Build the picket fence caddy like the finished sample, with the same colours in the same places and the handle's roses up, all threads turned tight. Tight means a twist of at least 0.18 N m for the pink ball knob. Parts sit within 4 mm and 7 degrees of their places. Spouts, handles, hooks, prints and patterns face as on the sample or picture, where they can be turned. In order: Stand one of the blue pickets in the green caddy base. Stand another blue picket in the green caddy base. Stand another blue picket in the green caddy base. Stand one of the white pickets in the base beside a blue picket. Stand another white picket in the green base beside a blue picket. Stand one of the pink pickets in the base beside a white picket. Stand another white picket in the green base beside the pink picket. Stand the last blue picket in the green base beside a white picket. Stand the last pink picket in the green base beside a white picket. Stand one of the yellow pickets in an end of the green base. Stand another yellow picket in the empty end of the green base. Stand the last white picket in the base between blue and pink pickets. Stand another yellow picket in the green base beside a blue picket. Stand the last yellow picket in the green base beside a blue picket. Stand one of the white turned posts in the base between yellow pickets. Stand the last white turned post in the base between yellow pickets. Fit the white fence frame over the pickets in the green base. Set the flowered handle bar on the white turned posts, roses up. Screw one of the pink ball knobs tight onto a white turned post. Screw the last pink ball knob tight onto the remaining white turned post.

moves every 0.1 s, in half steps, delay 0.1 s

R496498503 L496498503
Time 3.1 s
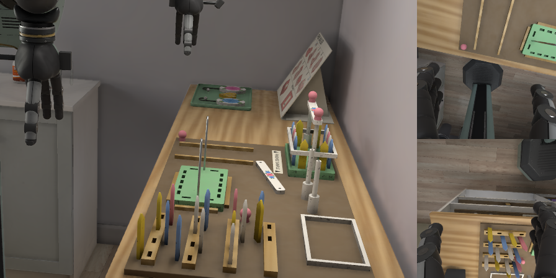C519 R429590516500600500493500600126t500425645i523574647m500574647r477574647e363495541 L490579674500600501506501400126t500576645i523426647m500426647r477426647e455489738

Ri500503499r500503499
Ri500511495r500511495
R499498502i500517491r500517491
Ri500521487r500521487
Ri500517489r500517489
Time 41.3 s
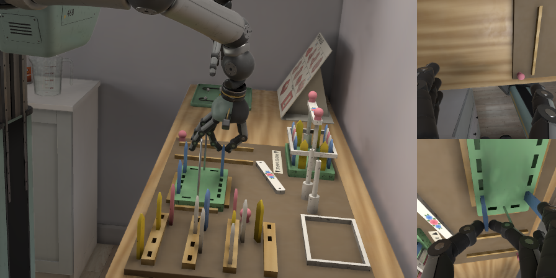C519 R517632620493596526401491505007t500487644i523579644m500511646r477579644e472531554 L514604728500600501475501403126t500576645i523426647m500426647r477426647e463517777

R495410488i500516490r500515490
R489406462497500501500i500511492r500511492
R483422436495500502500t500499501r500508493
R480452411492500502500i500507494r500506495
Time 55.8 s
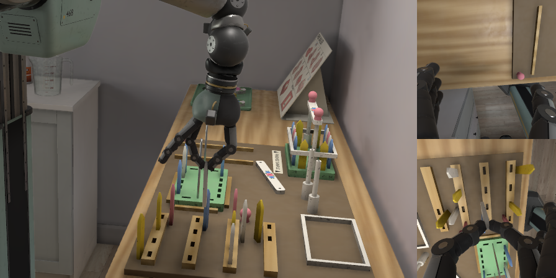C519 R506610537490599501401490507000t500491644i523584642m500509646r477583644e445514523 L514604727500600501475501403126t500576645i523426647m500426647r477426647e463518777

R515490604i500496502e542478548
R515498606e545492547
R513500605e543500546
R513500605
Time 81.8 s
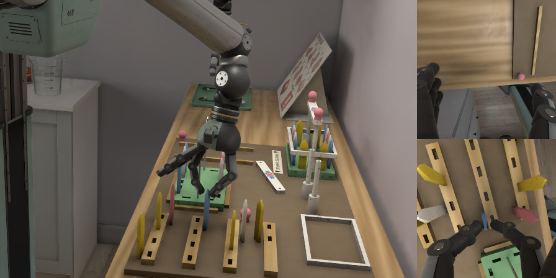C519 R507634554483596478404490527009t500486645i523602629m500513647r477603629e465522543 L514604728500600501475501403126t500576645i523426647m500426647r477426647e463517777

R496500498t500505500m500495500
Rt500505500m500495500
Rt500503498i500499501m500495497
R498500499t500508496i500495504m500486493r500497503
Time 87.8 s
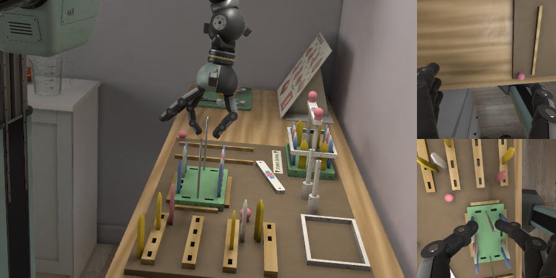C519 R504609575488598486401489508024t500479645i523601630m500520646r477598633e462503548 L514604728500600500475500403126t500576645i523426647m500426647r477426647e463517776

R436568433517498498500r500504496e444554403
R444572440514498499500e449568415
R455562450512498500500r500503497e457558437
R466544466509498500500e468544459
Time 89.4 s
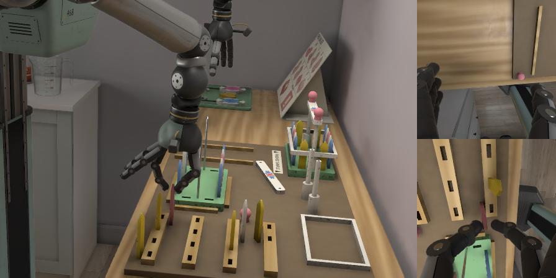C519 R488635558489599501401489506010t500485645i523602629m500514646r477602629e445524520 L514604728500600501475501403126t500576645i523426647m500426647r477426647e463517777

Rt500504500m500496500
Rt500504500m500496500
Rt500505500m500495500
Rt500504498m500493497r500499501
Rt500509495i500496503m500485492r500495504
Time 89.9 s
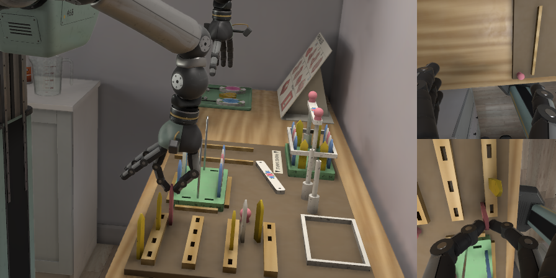C519 R488635558489599501401489506004t500489645i523602629m500510647r477602629e445525520 L514604728500600501475501403126t500576645i523426647m500426647r477426647e463517777

R497496501t500513493i500494505m500478488r500494505
R497482501i500494505m500480489r500494505
R497464501t500514494i500494505m500480490r500494505
R495456502i500494505r500493505
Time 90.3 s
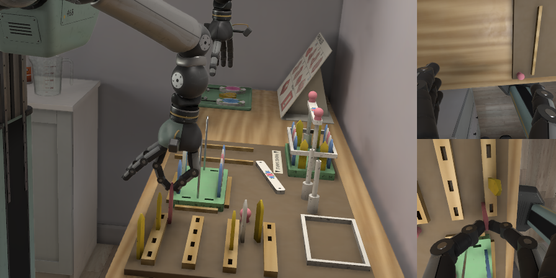C519 R488633558489599501401489506001t500490644i523598633m500509646r477597634e444524520 L514604727500600501475501403126t500576645i523426647m500426647r477426647e463517777

R492456510i500493505r500493505
R485472540500502500500i500494504r500493504
R476490573r500493504e525490521
R475500596i500496502m500479489r500493504e543490538
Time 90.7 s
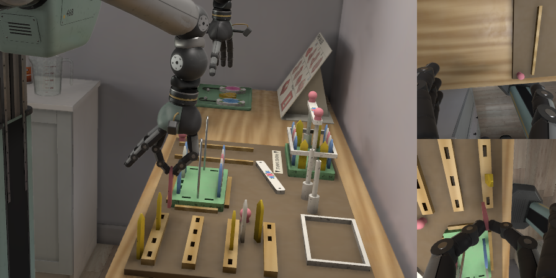C519 R487625561490599501401489507001t500490644i523590639m500509646r477589639e443520520 L514604727500600501475501403126t500576645i523426647m500426647r477426647e463517777

R480500607i500496502r500493504e556492551
R495500609i500496502r500493503
R512498607i500495503
R530500603
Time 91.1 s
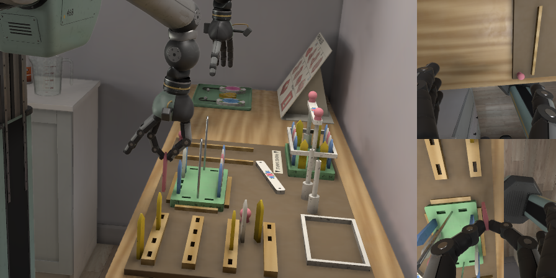C519 R483625583489599500401489507001t500490644i523585642m500509646r477581644e454518530 L514604728500600501475501403126t500576645i523426647m500426647r477426647e463517777

R539500599
R534508571
R522514542
R507512516
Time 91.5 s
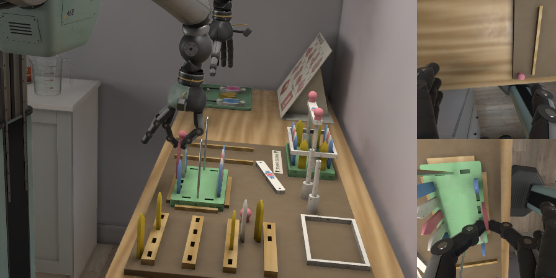C519 R490626604489599500401489507001t500490644i523581644m500509646r477578645e467521546 L515604728500600501475501403126t500576645i523426647m500426647r477426647e463517776

R499504502
hold
R498498499
Re502494505
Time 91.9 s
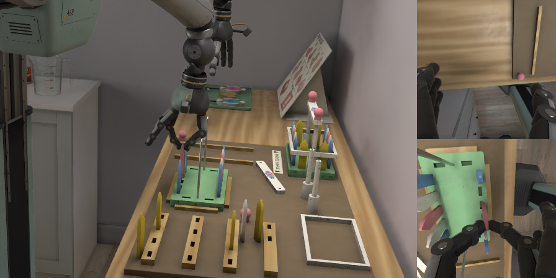C519 R492628606489599500401489507001t500490644i523581644m500509646r477578645e468522548 L514604727500600501475501403126t500576645i523426647m500426647r477426647e463517776

R501502498
R502504496
R502506496
R499508497
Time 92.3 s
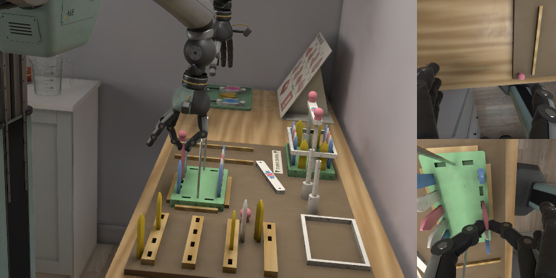C519 R492628606489599500401489507001t500490644i523581644m500509646r477578645e468522548 L514604728500600501475501403126t500576645i523426647m500426647r477426647e463517777

R496508498
R496506498
R496506498
R496506500501502498500
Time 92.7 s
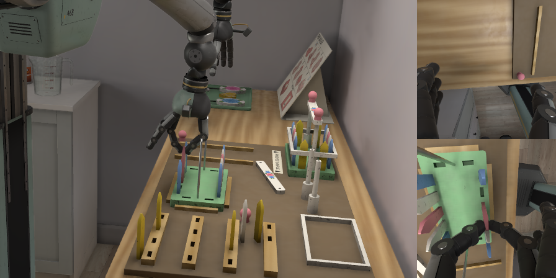C519 R492630606489599500401489507001t500490644i523581644m500509646r477578645e469523549 L514604728500600501475501403126t500576645i523426647m500426647r477426647e463517777

R496506500
R496506498499500497500
R496506498
R496506500
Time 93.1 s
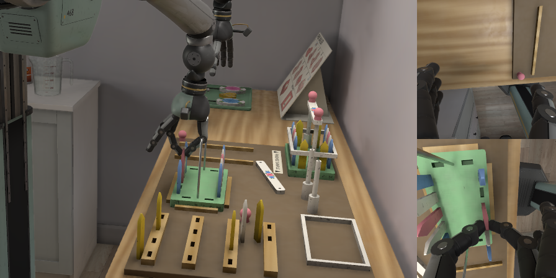C519 R492632606490600501401490508001t500490644i523581644m500509646r477578645e469524548 L514604728500600501475501403126t500576645i523426647m500426647r477426647e463517777

R498504499
R499504497
hold
R496502498
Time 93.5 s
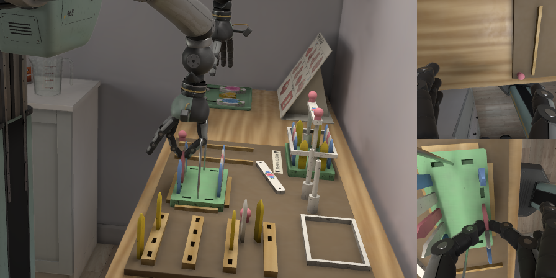C519 R492633606490600500401490507001t500490644i523581644m500509646r477578645e469525549 L514604728500600501475501403126t500576645i523426647m500426647r477426647e463517777

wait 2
R496500498t500510495m500484493
Rt500503499m500494498
Rt500499500m500501500
hold
R496498498t500499500
R496496498t500499500m500500499
R498482499t500496500i500501499m500502500r500502499
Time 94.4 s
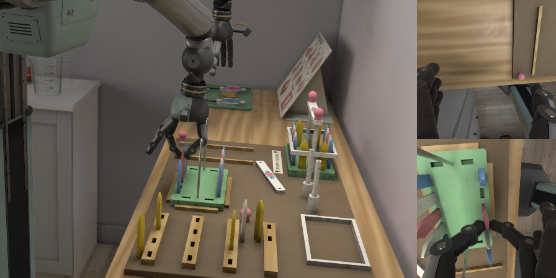C519 R492633606490600500401490507005t500489645i523581644m500511646r477578645e469525549 L514604728500600501475501403126t500576645i523426647m500426647r477426647e463517776

R499462497t500492500i500508495m500507500r500509496
R499430493t500490500i500512492m500510500r500513493
R502406485i500513491m500507500r500514492
R511406460497500501500i500513491r500513491e472432485
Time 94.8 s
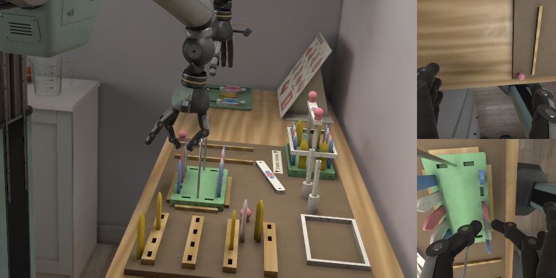C519 R492625605491600500401491507016t500483645i523587641m500516646r477585641e467520547 L515604728500600501475501403126t500576645i523426647m500426647r477426647e463517777

R522422432493500501500t500498500i500509493r500511492e468422492
R530454412492500502500i500507494r500509493e472444489
R534478400490500501500
R535494396490500501500i500503498
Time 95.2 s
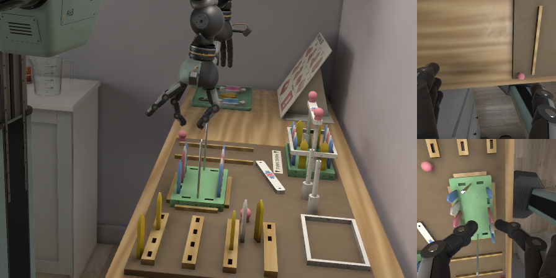C519 R497609592490599496401491508024t500478645i523599632m500520646r477600632e460506543 L514604728500600501475501403126t500576645i523426647m500426647r477426647e463517776

R536498394488500500500
R533500395488498500500
R533498395488498500500
R533498395488500500500
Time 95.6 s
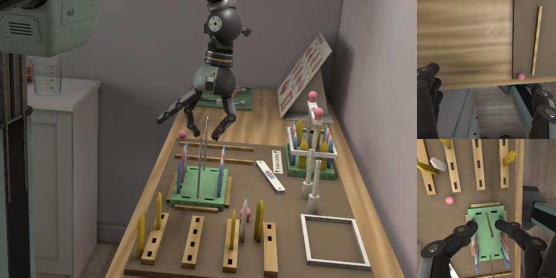C519 R506608570489599489401490508024t500478645i523603629m500520646r477602630e458505540 L515604728500600501475501403126t500576645i523426647m500426647r477426647e463517777

R534504398488500500500e509504509
R533526402490500501500e517526507
R530548412491500500500
R527568414491500500500
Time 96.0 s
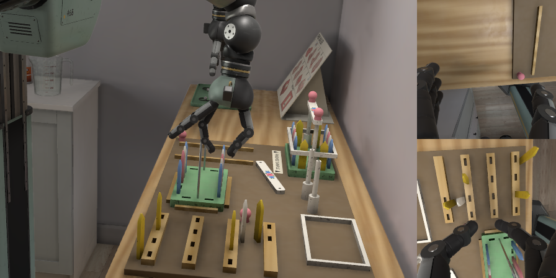C519 R514610548488598482401490508024t500478645i523602629m500520646r477602630e459507540 L514604728500600501475501403126t500576645i523426647m500426647r477426647e463517777

R525572422491498500500
R518560442494498499500
R511544460494500499500
R504522480496500498500
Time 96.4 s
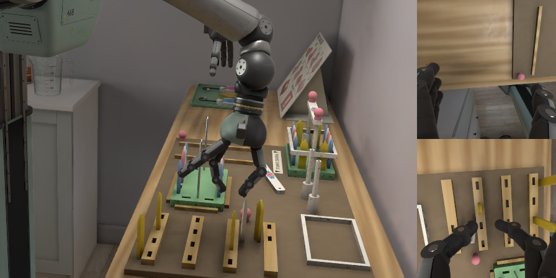C519 R519625532487596476401489508024t500478645i523602629m500520646r477602630e464518541 L515604727500600501475501403126t500576645i523426647m500426647r477426647e463517777

hold
hold
hold
R496510498t500502500m500499500e506522501
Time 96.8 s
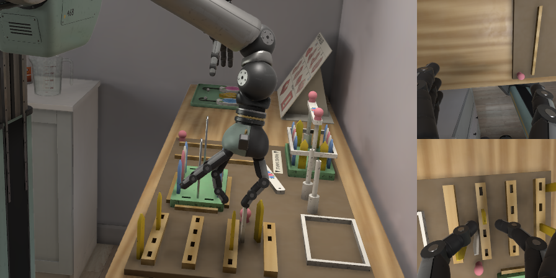C519 R520628529488596475401490508024t500478645i523602629m500520646r477602630e464521542 L514604728500600501475501403126t500576645i523426647m500426647r477426647e463517777

R496522495500502500500t500505500m500496500e505534498
R494528494e504534497
R496526498t500505500m500496500e507528504
R496518498t500505500m500496500e508522507
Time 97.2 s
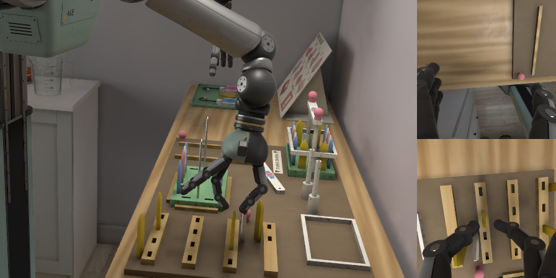C519 R520632528488596475401490509018t500481645i523602629m500517646r477602630e465525541 L514604728500600501475501403126t500576645i523426647m500426647r477426647e463518777

R497510501t500505500m500496500
R498504499t500505500m500496500
Rt500505500m500496500
R496500498t500505500m500496500
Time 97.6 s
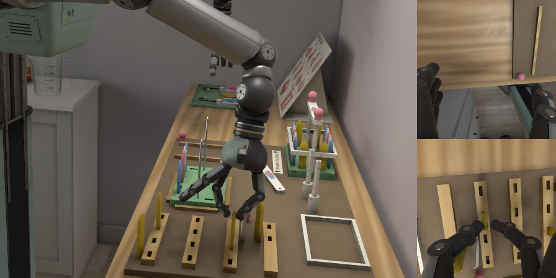C519 R520635528488596475401490509009t500486645i523602629m500513646r477602630e465528541 L514604728500600501475501403126t500576645i523426647m500426647r477426647e463517777

Rt500505500m500496500
Rt500501500m500499500
Rt500505497i500499501m500491496r500498502
Rt500510494i500496504m500482491r500494505
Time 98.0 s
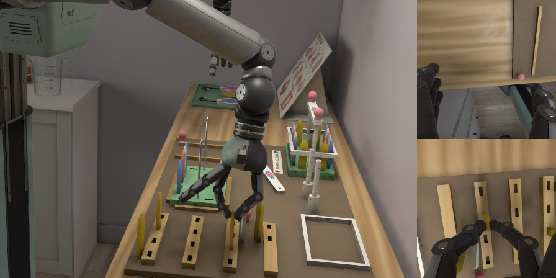C519 R520635528488596475401490509004t500490645i523602629m500511647r477602630e465528541 L514604728500600501475501403126t500576645i523426647m500426647r477426647e463517777

R496498498t500514493i500492506m500478489
R496484500i500493506r500494505
R496464500i500494505r500494505
R497434501i500493505r500493505
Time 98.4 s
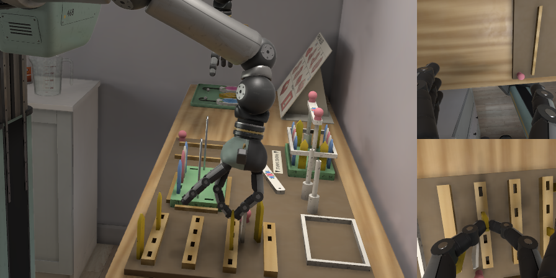C519 R520634528488596475401490509000t500491644i523596635m500509646r477597634e465527541 L514604728500600501475501403126t500576645i523426647m500426647r477426647e463517777

R497408505500498500500r500493505
R495400525500490500500r500496503e489432508
R494406545502480501500i500496503r500496503e488428514
R490428563501472503500i500495503r500498501e491446516
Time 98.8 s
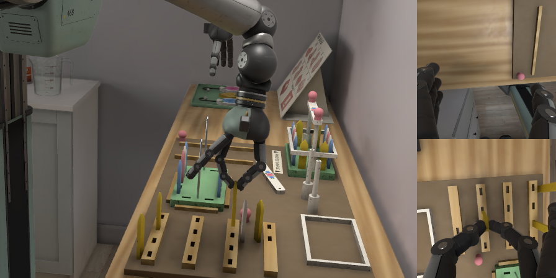C519 R520617531489596475401490506000t500491644i523589640m500509646r477590640e462516540 L514604727500600501475501403126t500576645i523426647m500426647r477426647e463517777

R491454575499466502500i500496502r500499500e496464516
R492478580500464500500i500500499r500501499e503474520
R491494579500464500500i500499500
R490500581500462500500i500496502
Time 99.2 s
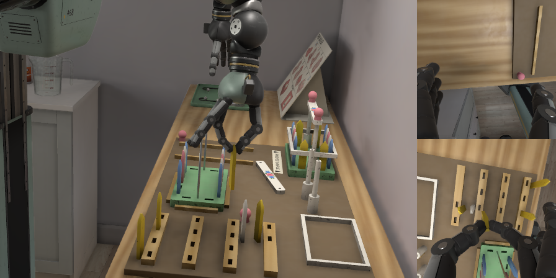C519 R519606546495596472402490482000t500491644i523585642m500509646r477584643e460505542 L514604728500600501475501403126t500576645i523426647m500426647r477426647e463517777

R490500581502462501500i500494503
R490500581502464501500
R491498582500464500500
R491498582500462500500i500497501
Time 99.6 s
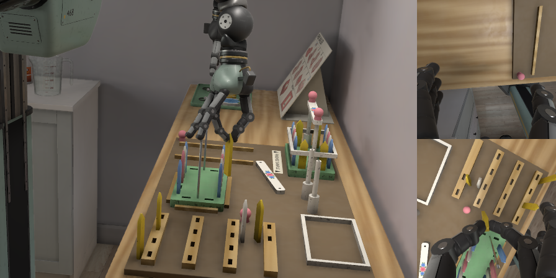C519 R517606564502596472411489456000t500491644i523580644m500509646r477584643e461503547 L514604728500600501475501403126t500576645i523426647m500426647r477426647e463517777

R491500582502462501500
R491500579503464499500
R489500578501464498500
R491498579500462500500e514490544
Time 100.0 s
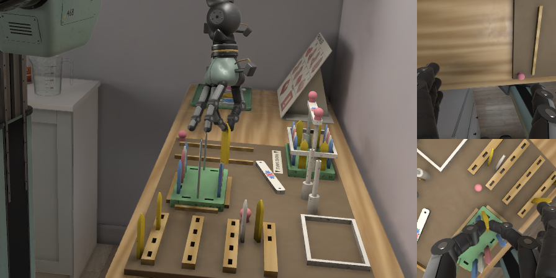C519 R516606582510596474427490433000t500491644i523578645m500509646r477584643e464501553 L514604728500600501475501403126t500576645i523426647m500426647r477426647e463517777

R491498579500462500500e515490547
R490498581502462501500e514494544
R491498579502464501500
R491500579501464498500
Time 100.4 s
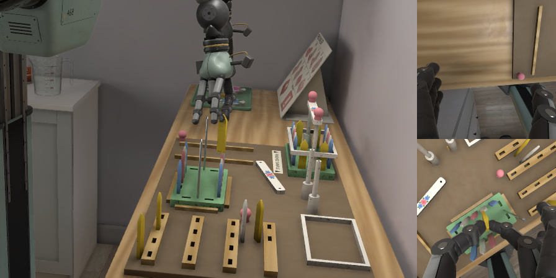C519 R514606600517596478449489415000t500491644i523577645m500509646r477584643e467499562 L514604728500600501475501403126t500576645i523426647m500426647r477426647e463517776

R491500579501464498500
R491498579500462500500
R492504578500464500500
R492526560502472501500e517526535
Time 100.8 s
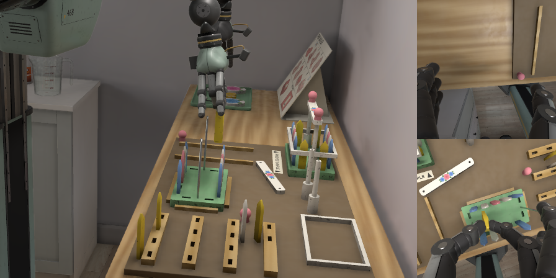C519 R513606617522596484474490404000t500491644i523577645m500509646r477584643e469498572 L514604728500600501475501403126t500576645i523426647m500426647r477426647e463517776

R494554540502480501500e524544527
R497580519501490498500e527558522
R498590504
R496574498
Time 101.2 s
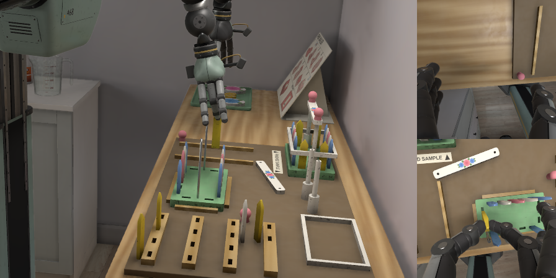C519 R512616627524596487490490401000t500491644i523577645m500509646r477584643e473506579 L514604728500600501475501403126t500576645i523426647m500426647r477426647e463517776

R498544499500500500500
R496520498
hold
hold
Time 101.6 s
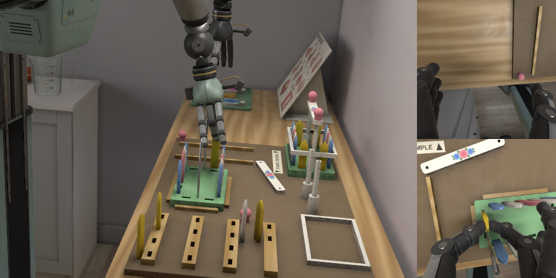C519 R512628627524596487490490401000t500491644i523577645m500509646r477584643e476514581 L514604728500600501475501403126t500576645i523426647m500426647r477426647e463517776

hold
hold
hold
R498500499
R498502499
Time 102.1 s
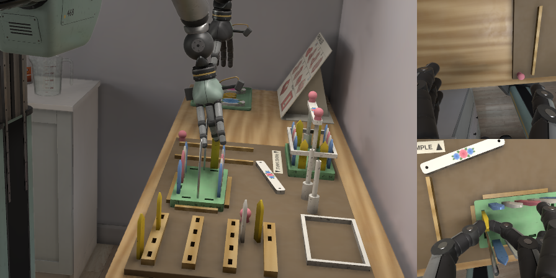C519 R512628627524596487490490401000t500491644i523577645m500509646r477584643e476514580 L514604728500600501475501403126t500576645i523426647m500426647r477426647e463517776

R499506497
R499506497
R498506499
R496506498
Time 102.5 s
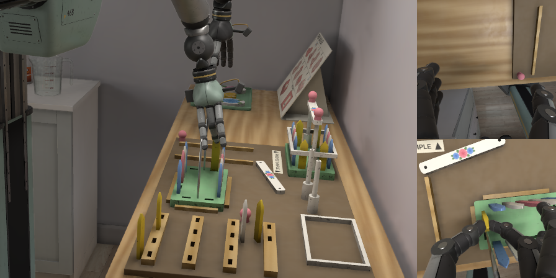C519 R512630627524596487490490401000t500491644i523577645m500509646r477584643e476515581 L514604728500600501475501403126t500576645i523426647m500426647r477426647e463517776

R496506498
R496506498
R496506500
R496506500498500499500
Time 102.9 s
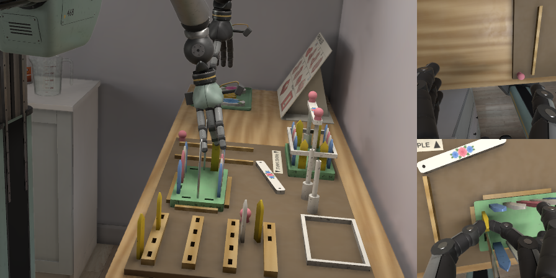C519 R512631627524596487490490401000t500491644i523577645m500509646r477584643e477516581 L514604728500600501475501403126t500576645i523426647m500426647r477426647e463517776

R497506501
R497504501
R498504499
R498504499
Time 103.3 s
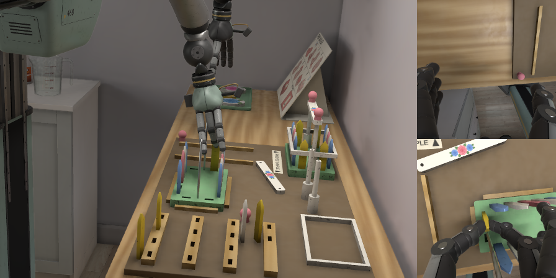C519 R512633628525596487490489401000t500491644i523577645m500509646r477584643e477517582 L514604728500600501475501403126t500576645i523426647m500426647r477426647e463517776

R496504498
hold
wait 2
Rt500507497m500489495r500502499
R498500499t500499500m500499500r500501500
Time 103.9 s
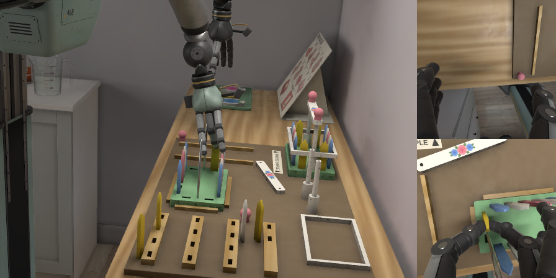C519 R512633628525596487490489401000t500491644i523577645m500509646r477584643e477517582 L514604728500600501475501403126t500576645i523426647m500426647r477426647e463517776

Rm500501500
Rt500499500
Rt500499500m500500499r500499500
R497494496t500498500i500502499m500500499r500501500
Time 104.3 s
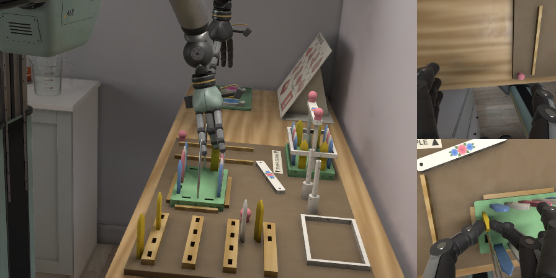C519 R512633628525596487490489401005t500489644i523577645m500511646r477585643e477517582 L514604728500600501475501403126t500576645i523426647m500426647r477426647e463517776

R496480498t500494500i500506497m500505500r500503498
R498466499t500490500i500513493m500509500r500511493
R501462494500502500500t500492500i500514492m500507501r500511492
R505466482502506501500i500513492r500510493
